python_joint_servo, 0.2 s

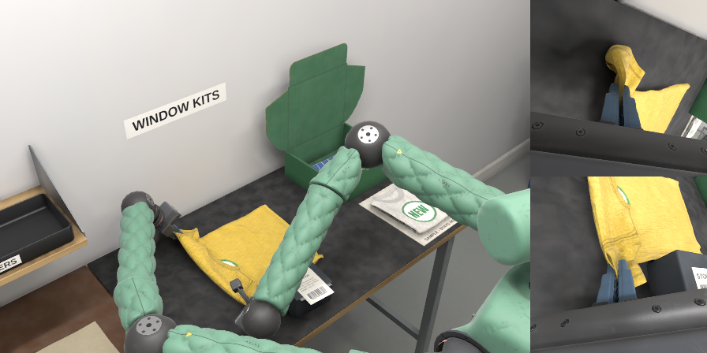R joints 104 -8 -115 105 64 -102 -81, 643 221 48, 69 -39 -61, 2 -83 55, 3. L joints 85 38 -90 66 116 -67 -159, 1001 227 45, 8 -55 -83, -4 -84 55, 3. Torso joints 557. Base. Camera -201 833 1223, 63 -50 -59, -63 -78 -2
right.servo_j([1.821, -0.147, -2.006, 1.827, 1.125, -1.783, -1.414])
right.gripper.move(0.003)
left.servo_j([1.484, 0.659, -1.563, 1.160, 2.020, -1.162, -2.780])
left.gripper.move(0.003)
torso.move(0.557)
base.move(0.000, 0.000, 0.000)

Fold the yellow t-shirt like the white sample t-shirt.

right.servo_j([1.814, -0.172, -2.015, 1.794, 1.142, -1.800, -1.437])
right.gripper.move(0.000)
left.servo_j([1.457, 0.667, -1.541, 1.149, 2.046, -1.159, -2.811])
left.gripper.move(0.000)
